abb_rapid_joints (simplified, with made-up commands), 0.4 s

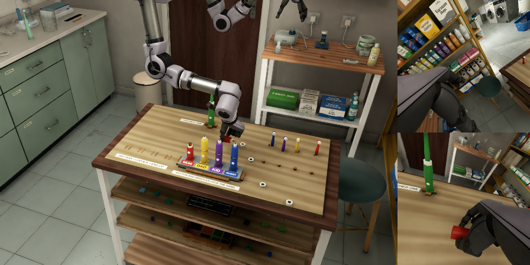R joints 6 10 79 39 -84 -66, 384 -271 99, -25 -8 -96, 40 90 -18, 11, tips 15 28 124, 22 64 125, 5 45 62, -12 43 55, -28 40 51. L joints 24 2 120 2 -107 1, 520 278 461, 0 0 -100, -100 0 0, 96, tips 15 12 123, 26 -105 124, 5 -106 125, -16 -106 122, -40 -102 103. Torso joints 781. Base. Camera 679 -1402 953, -28 77 -58, 94 35 0
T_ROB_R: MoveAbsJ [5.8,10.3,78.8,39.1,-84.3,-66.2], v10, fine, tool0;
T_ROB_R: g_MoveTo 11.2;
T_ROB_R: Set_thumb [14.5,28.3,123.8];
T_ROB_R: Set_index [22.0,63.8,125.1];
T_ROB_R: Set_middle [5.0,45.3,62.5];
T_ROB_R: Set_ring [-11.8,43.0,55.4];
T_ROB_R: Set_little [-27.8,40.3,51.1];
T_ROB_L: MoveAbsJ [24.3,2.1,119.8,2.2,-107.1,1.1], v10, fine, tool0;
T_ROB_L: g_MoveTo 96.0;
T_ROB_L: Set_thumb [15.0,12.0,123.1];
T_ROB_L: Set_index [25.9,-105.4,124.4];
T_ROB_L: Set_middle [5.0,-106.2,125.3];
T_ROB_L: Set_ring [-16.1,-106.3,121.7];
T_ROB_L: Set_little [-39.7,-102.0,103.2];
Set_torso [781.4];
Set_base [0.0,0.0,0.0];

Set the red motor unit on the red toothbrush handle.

T_ROB_R: MoveAbsJ [-4.0,6.4,90.3,22.6,-72.2,-60.0], v200, fine, tool0;
T_ROB_R: g_MoveTo 0.0;
T_ROB_R: Set_thumb [20.1,52.7,115.6];
T_ROB_R: Set_index [20.0,40.1,115.0];
T_ROB_R: Set_middle [5.0,45.3,62.4];
T_ROB_R: Set_ring [-11.7,43.0,55.3];
T_ROB_R: Set_little [-27.6,40.4,51.1];
